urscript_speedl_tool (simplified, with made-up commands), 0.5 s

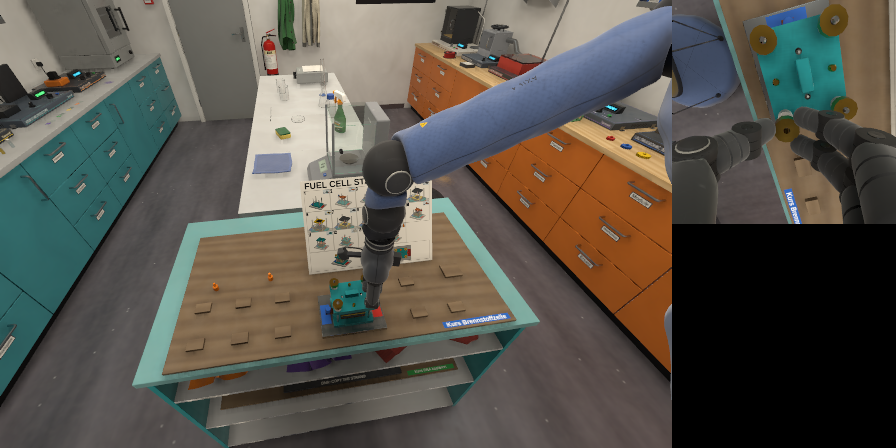R 88 601 406, 0 100 1, 15 -1 99, 15, tips 0 -20 177, 15 18 178, -15 18 178. Base. Head -4 42. Camera 754, 0 67 74, 100 0 0

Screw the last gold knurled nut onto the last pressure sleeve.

speedl(in_tool([-0.023, -0.003, -0.020, 0.00, 0.00, 0.00]), a=5)
rq_move(255)
set_thumb([0.000, -0.002, 0.000])
set_index([0.000, 0.002, -0.001])
set_middle([0.000, 0.000, 0.000])
set_base([0.000, 0.000, 0.000])
set_head([0.00, 0.00])
